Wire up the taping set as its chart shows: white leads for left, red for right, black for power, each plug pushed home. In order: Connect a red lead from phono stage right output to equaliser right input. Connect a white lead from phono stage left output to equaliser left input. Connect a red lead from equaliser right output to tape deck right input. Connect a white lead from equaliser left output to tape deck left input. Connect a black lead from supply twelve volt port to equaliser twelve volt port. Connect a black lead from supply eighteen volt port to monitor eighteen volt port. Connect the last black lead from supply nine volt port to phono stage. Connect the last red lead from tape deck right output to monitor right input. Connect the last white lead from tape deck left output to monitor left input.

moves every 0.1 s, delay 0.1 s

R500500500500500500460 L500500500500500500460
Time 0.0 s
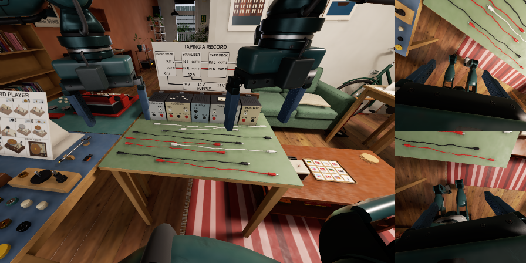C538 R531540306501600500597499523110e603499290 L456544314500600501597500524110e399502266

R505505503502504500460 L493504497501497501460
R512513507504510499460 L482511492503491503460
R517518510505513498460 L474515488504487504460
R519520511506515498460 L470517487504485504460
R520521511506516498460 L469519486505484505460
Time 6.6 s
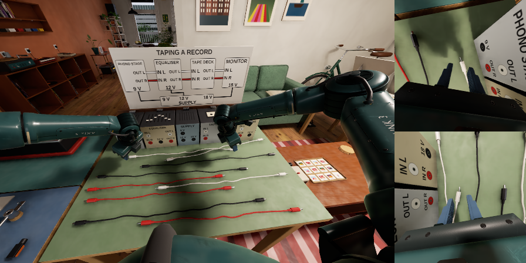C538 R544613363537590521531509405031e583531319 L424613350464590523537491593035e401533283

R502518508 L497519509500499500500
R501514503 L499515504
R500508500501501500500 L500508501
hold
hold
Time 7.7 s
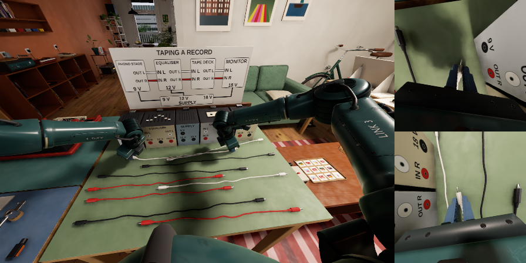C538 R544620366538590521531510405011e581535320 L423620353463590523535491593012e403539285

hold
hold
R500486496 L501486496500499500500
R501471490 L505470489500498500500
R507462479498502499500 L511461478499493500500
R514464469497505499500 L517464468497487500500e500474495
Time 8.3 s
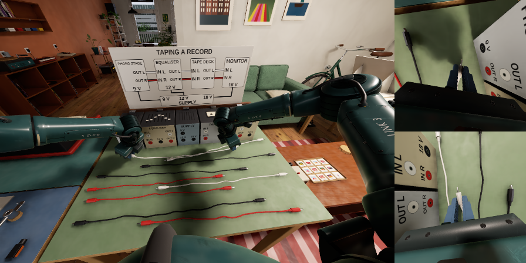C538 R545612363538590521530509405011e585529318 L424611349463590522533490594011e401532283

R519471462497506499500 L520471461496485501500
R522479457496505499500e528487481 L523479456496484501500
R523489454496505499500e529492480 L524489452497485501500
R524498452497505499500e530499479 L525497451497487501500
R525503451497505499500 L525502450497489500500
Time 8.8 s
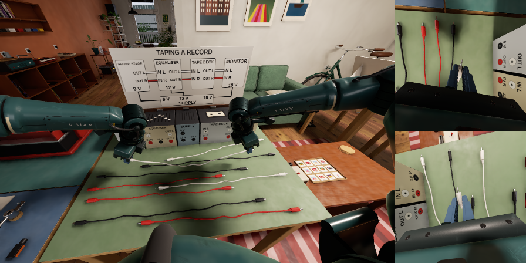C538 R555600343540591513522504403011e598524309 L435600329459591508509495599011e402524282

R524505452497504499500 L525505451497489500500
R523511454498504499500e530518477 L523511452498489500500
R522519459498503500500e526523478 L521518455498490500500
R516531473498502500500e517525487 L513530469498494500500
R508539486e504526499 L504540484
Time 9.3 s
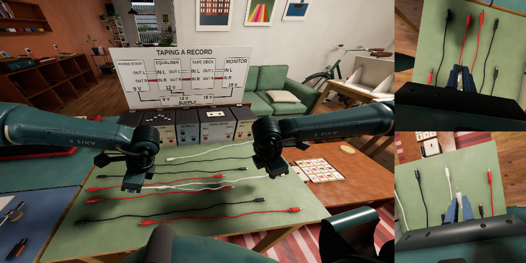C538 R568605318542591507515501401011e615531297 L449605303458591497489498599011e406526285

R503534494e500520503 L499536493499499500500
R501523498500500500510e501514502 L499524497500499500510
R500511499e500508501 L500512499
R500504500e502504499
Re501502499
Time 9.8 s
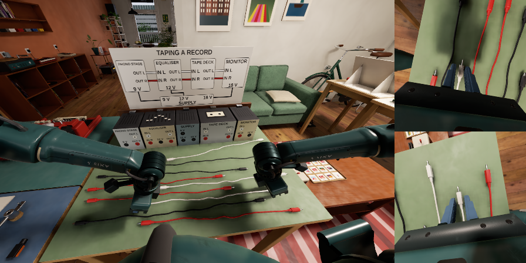C538 R571620314542590506514499401021e616541297 L450620299458591494486500599021e408535288

hold
hold
hold
R501486503500499500500 L500496500
R502473508501497500500 L500491500
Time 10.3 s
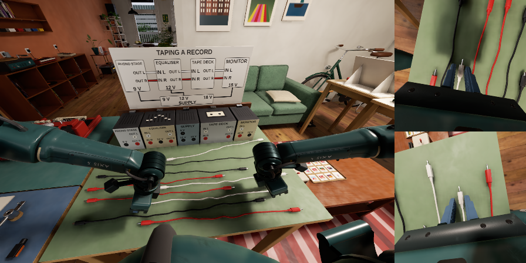C538 R571619314542590506515499401021e616541297 L450620299458591494486500599021e408535288

R505470521502491499500 L500487500
R509475534502485498500 L500486501
R510482538503483498500 L499484505
R508489535503482498500 L498483509
R507493531503482498500 L498484513
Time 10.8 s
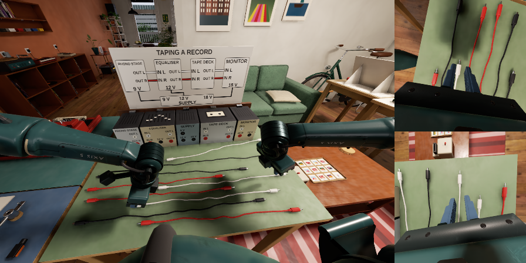C538 R575606331541589520540502408021e620538292 L449611301458591495486499599021e407530286

R506496528503482498479e504497494 L497486516
R506497527503482498500 L497489518
R505498526504482498500 L497492519
R505499525504482498500 L497494520
R504500524503482498500 L497496521
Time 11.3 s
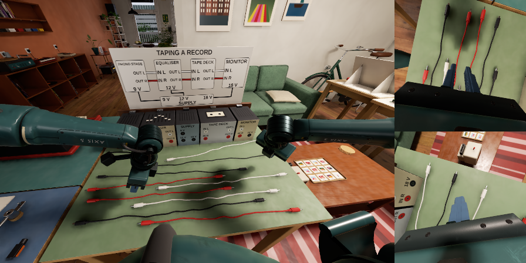C538 R577605345535586536566505425000e621538289 L448606310458591494486500599021e407528286

R504500524503482498500 L496498521
R504500524503483498500 L496499521e505498502
R504500523503483499500 L497500521500500500500
R504500523503482499500 L497500522
R504500523503482498500 L496501522
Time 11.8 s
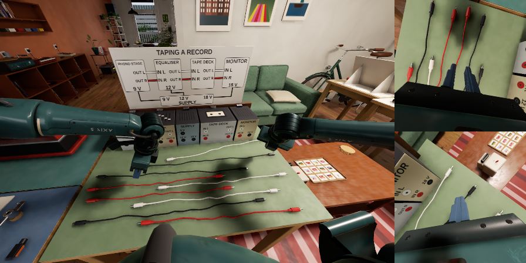C538 R580604358522584550587505452000e624539285 L445605321458591494486500599021e409527287

R503499524504482498500 L496502521
R504500523503482498500 L497504521500500500500
R504501522503482499500 L497505521
R503501523503482499500 L497506520
R503502522503482498500 L497509517
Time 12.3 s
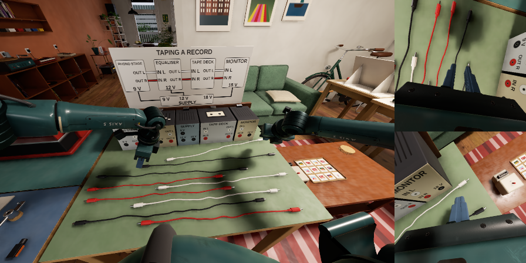C538 R582605371506580559599504485000e625540283 L443607333458591494485500599021e413530290

R503504521503482498500 L498512513
R503507520503482498500 L499512508
R502513519503483498500 L499511505
R502517516503485499500 L499509504
R501512509502491499500 L500506502
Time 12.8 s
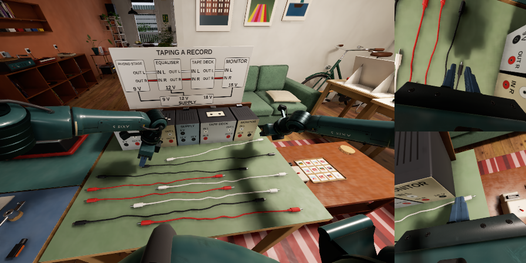C538 R583611383486577562598501521000e623541286 L442613339458591494485500599021e417536292

R501503502
hold
hold
L500509501
L500517501
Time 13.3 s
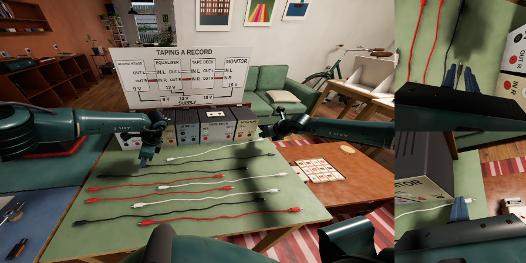C538 R583611383485577562597500523000e623541287 L442614339458591494486500599021e417536292

L500517500
L501512500
L501506500
L500502500
hold
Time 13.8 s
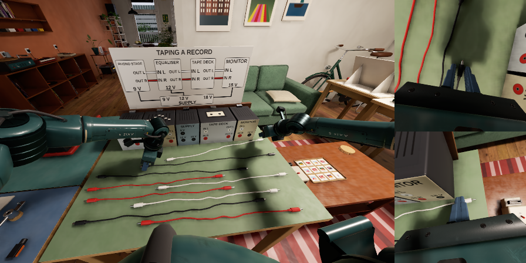C538 R583611383485577562597500523000e623541287 L442620339458591494486500599021e418540293

L500501500500500499479
hold
hold
hold
hold
hold
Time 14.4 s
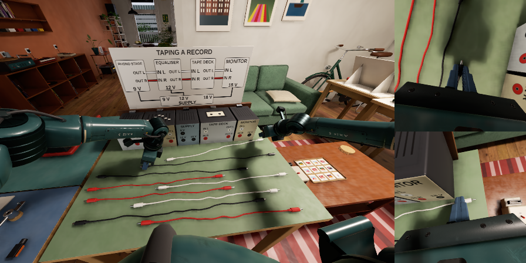C538 R583611383485577562597500523000e623541287 L442620339459591494486500599011e418540293

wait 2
R501510510 L494493499
R501519519 L488486499
R500521516 L478489500
R500517507 L469496498
R501510499 L466499497
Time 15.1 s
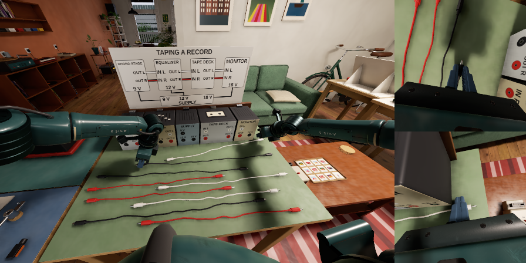C538 R583619389485577562597500524000e618543294 L435617338459591494486500599011e411537289

R501503495 L465500498
R502500492 L465501498
R501500490 L466501497
R500501488 L467501497e484495489
R500501486 L469502498e486497490
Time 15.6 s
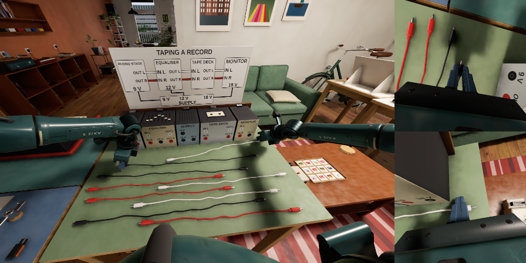C538 R584620386485576563597500523000e620543291 L418617337459591494486500599011e402536284

R499501485 L477506498
R498501485 L487510499500500500510
R498501485 L494507500
R499501484
R499501485 L500497500
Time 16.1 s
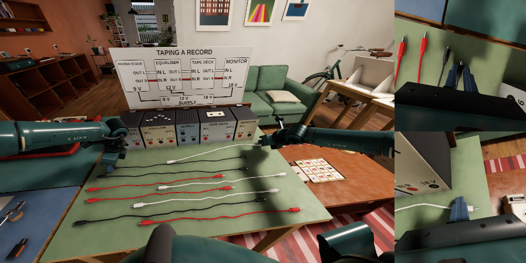C538 R583620379485576563597500523000e624544285 L407620336459591494486500599020e397537280

R499500488 L501492500
R499490495 L500487500
R500480502 L500485500
R499483504 L500489500
hold
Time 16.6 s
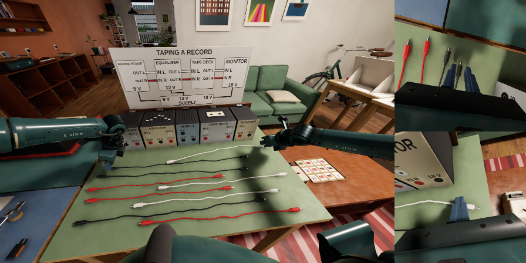C538 R583616374485577562597500523000e627544280 L407615336459591494485500599021e396535280

hold
R500500500
hold
hold
hold
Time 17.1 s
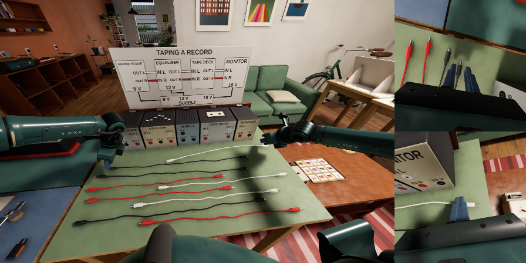C538 R583614375485577562597500523000e627544280 L407614336459591494486500599021e396534279

R490493493499504501521 L500498499
R479485484498510501500 L500495497
R472481479498514501500 L499493496
R470482477498517502500 L498493495
R471487478497518502500 L498492495
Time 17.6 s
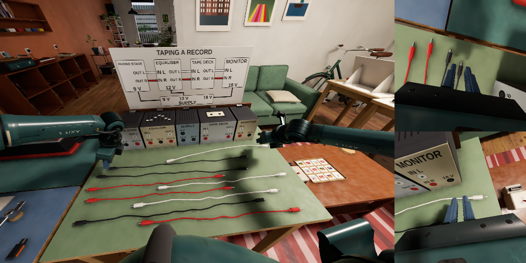C538 R575609369492578562599502511017e627543280 L407612335459591494486500599021e395533279

R474493480497519502500 L498491494500500501500
R476498481497519502500 L498490492
R478500482496519502500 L497490490
R479502483496518502500 L497493488
R480503483497518502500 L497495486
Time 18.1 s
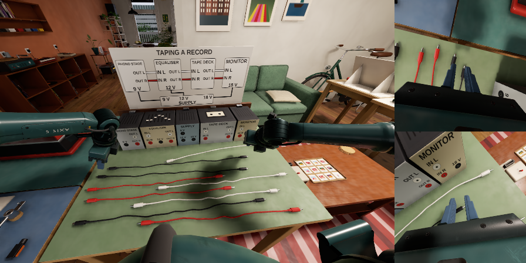C538 R561605357511581558597505475021e620541292 L406607331458591494486500599021e392530275

R480504483497519502500 L496498485
R480504483497519502500 L496499485
R480503483497518502500 L496501486
R480503483496518502500e473497523 L496502486
R480503483496519502500 L496503485500501500500
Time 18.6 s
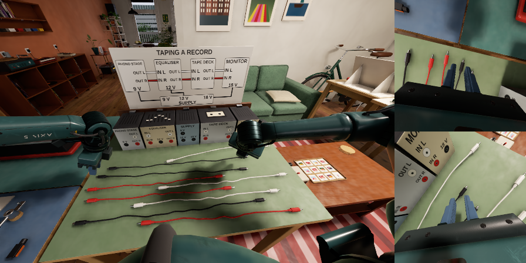C538 R548606347528585545580506440021e603541309 L404606322458591494486500599021e386528268

R480503483497519502500 L495504485
R480503482497519502500 L496505486
R479503483497518502500 L497506488
R479504483497518502500 L497507489
R479505482497519502500 L498508491
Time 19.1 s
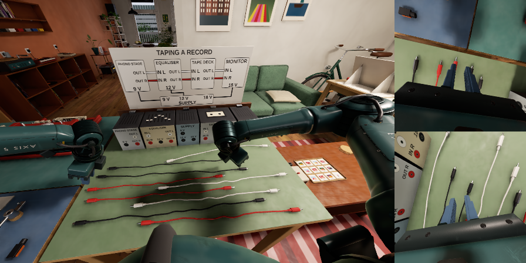C538 R538608338538587531556505417021e591542317 L402608315458591495487499599021e383529264

R480506482497519502500e475500511 L499508494
R480508484497518502500e476497510 L499508496
R482512485497518502500e478503507 L499507498
R484515486497516502500e483510505 L500506499
R491510492498510501500e492510502 L500503499
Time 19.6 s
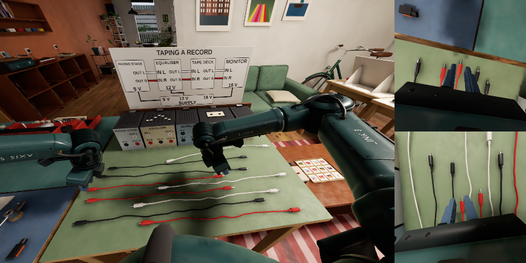C538 R527612328542590512524502403021e577544322 L401613312458591495487500599021e382531263

R497503497e499505500
Re500499500 L500500500500500501500e500501501
hold
hold
hold
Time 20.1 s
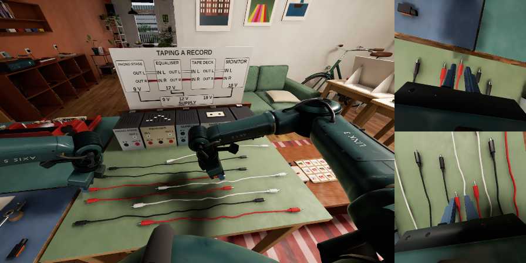C538 R525615326542590507515500401021e575547322 L401614311457590494487500599021e382532263

hold
R496508505500501501500 L500509501500500499500
R493515509500502501500 L500517502
R495516507 L500518501499500499500
R498513503 L500513500
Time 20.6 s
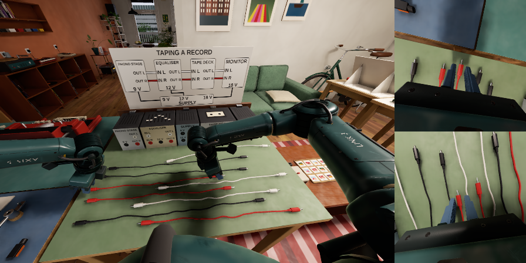C538 R523618328542591506513500401021e573549323 L401618312458591494487500599021e382534264

R500507500 L500506500
hold
hold
R500503500499500500479 L500501500500500500479
hold
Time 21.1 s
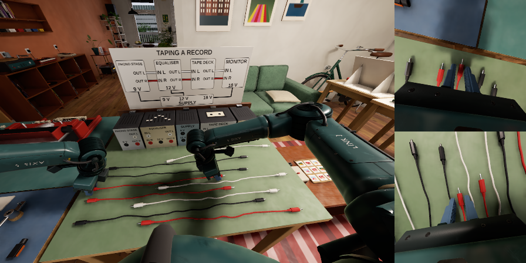C538 R523621329542591506513501401021e572550323 L401621312458591494486501599021e382535265

R500502499
hold
hold
hold
hold
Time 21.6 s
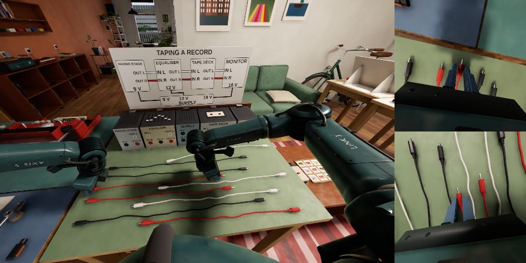C538 R523621329542591506513500401011e572550323 L401621312458591494487500599013e382535265

hold
hold
hold
R493486500500498500500 L504487501500501500500
R486473499500495500500 L507474502500504500500
R479469499501490500500e484481504 L505471503500509500500
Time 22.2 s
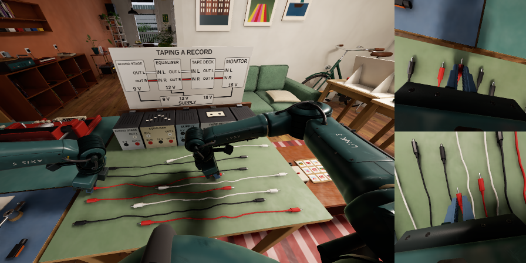C538 R520615328541591507517500401011e570547323 L403615313458591495489500599011e382533264

R475473499500484500500 L502475502500514500500
R474476500500482500500e477474502 L500477502500516500500
R475479500500482500500 L499479503500516500500e495489488
R476479499500482500500 L498480503500517500500e495487487
R476480500500482500500 L499481503500517500500
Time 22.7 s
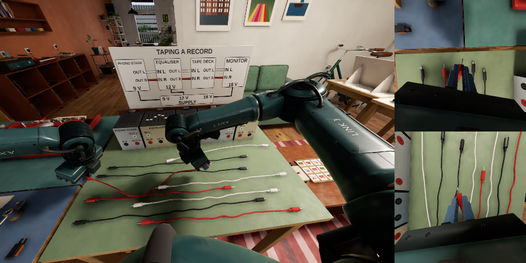C538 R507603328538591519544500410011e561537324 L403603314458591506516500599011e380528259

R476481500501482500500 L499484502500516500500
R475482500501482500500 L498484503500516500500
R474483501500481501500 L499485504500517500500
R474485503500482500500 L499487505500517500500
R473488505500482500500 L499489506500516500500
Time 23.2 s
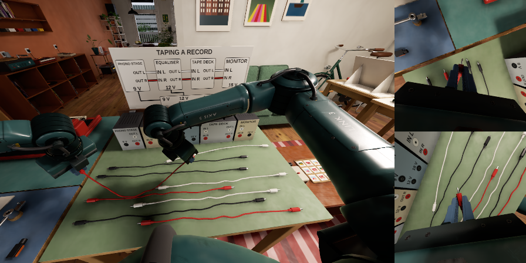C538 R492592328528591532575500434011e550530323 L402594316463591520549500587011e376524249

R471492507500482500500 L499491507500516500500
R469498510501482501500 L499494508500516500500
R468502513501482501500 L499495509500517500500
R467508517500481500500 L499497510500517500500
R465513520500481500500 L499500511500516499500
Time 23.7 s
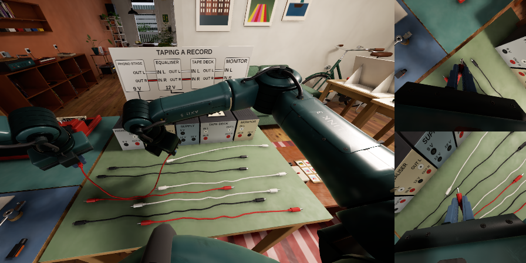C538 R475591335515591539593500464011e540530322 L402590320471591531574501567011e374525244

R463516521501482501500 L500503512500516499500
R463516522501482501500e480519497 L500505513501517500500e499501498
R463517522500481501500 L500508514501517500500
R463518523500482501500 L500510516500516500500
R464521525501483501500 L500511516500516500500
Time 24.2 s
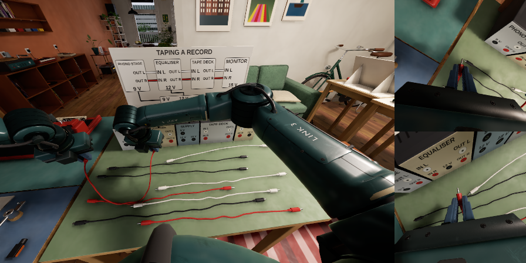C538 R456600345502591541600500494011e531537320 L402593327481591538590500544011e373526244

R467525527501484501500 L500510516500517500500
R478527524501489501500 L500510515500517499500
R490525520 L500509514500515499500
R498515512 L501505508501509500500
R500506504500500500500 L501501503
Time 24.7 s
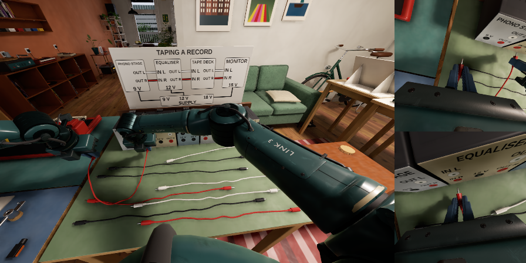C538 R444613357494591542599501514011e519548314 L402598335494591542599500515011e374529247

hold
hold
hold
R501499502
R501499505500501500500
R501500506
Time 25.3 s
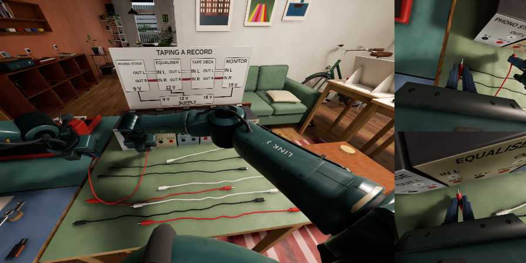C538 R444613358494591542599500514011e519548314 L402598335494590542599500515011e374529247

R500500505
R500500505
R500500505
R499500505
R499500505
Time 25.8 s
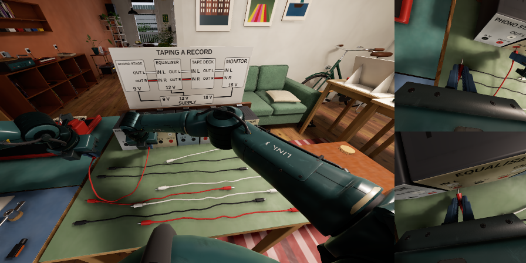C538 R444613361494591542599500513011e518549314 L402598335494590542599500515011e374529247

R499500506
R499499507
hold
hold
hold
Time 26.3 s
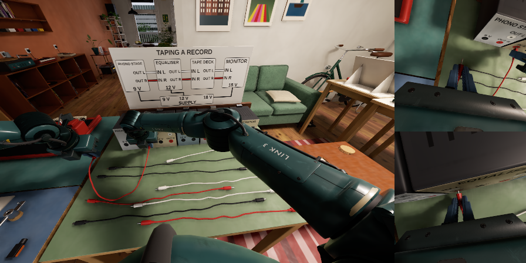C538 R444613363494591541599500513011e516550313 L402598335494590542599500515011e374529247

R500499503
R500499504
R500499506
R500500508
R499500510
R499500512
R499500513
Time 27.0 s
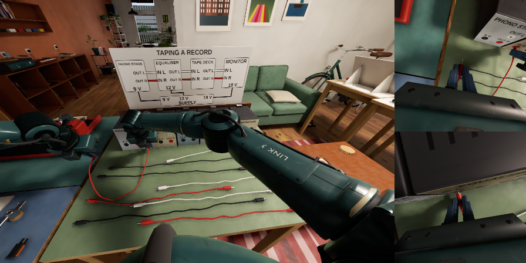C538 R444613364495591540599500513011e515550312 L401598336494590542599500515011e374529247

R500499512
R500499513
R500499512502501500500
R501499510
R502499508
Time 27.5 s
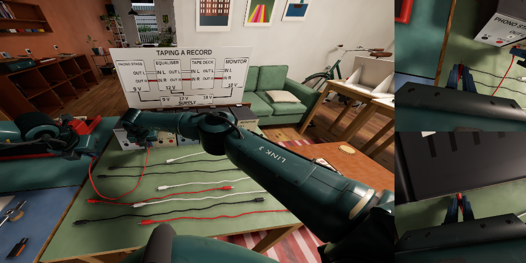C538 R443613365496592539599499513011e512551311 L401598336494590542599500515011e374529247

R502499507502500501500
R502499507
hold
hold
R503499504502501500510
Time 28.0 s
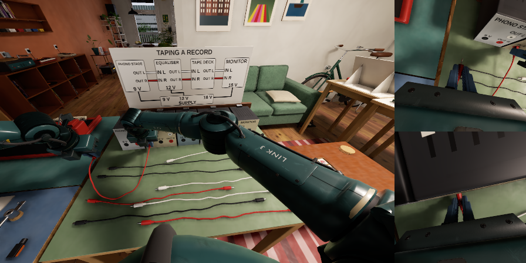C538 R444613365495592539599500513011e514550311 L402598335494590542599500515011e374529247

R503497501 L500501501499501500500
R502488493 L503501501
R504477487 L505501502
R517475484500502500500 L507501503
R532481485500504500500 L508502504
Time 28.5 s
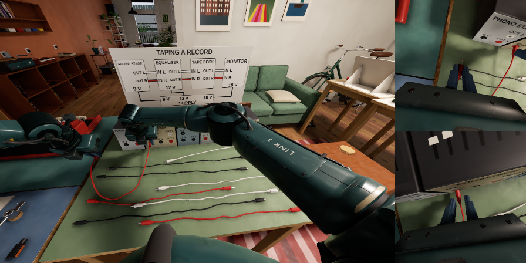C538 R446606361495591541599500512021e518546314 L403599336494591542599500514011e374529248

R544491492500506500500 L509502505
R551500500500507500514 L510502505
R553504505500508500500 L511503506
R553504506500509501500 L512503507
R553504506500510501500 L513503507
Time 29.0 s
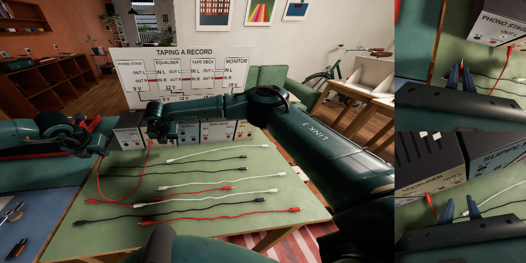C538 R471603360500591542600501499034e542539323 L408600339494591542599500514011e376529253

R554503505500511500500 L513503506e508497513
R554502505500512500500 L513503506e508496512
R553501506500513500500 L513502507
R553501506500514500500 L513503507
R553501505501514500500 L513503507
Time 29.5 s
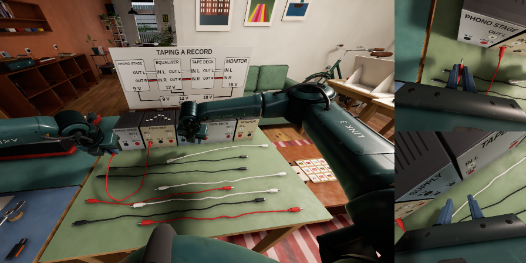C538 R501604364508590542597502477035e566538324 L416602343494591542599500514011e380528260

R553501505501514501500 L513503507
R553501506500514501500 L513504507
R553501506500514500500 L512505508500501500500
R552501505501514500500 L512505508
R552501505501514501500 L512505508
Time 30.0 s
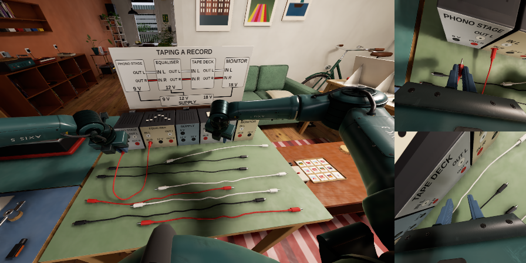C538 R530605367518590540588504452035e587538318 L422604347494591542599500513011e385529266

R553501505501514501500 L511506508
R553500505501514500500 L509507509
R553500505501514500500e526498481 L506509509
R553501506501514500500 L504509508
R552503506501514501500 L501509507
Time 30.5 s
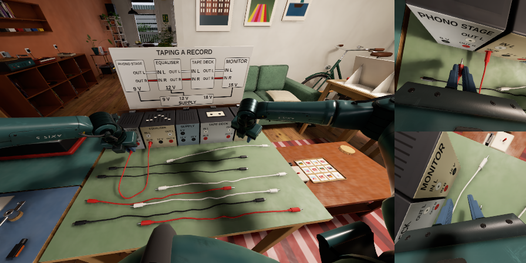C538 R563605370527589535570507429035e606539306 L427609353494591542599500513011e390531273

R552508504500514501500 L500508506
R549512504500514500500 L499507506
R540516504501512500500 L500506504
R529517503501509500500 L499505504
R515511501501505500500 L499503502
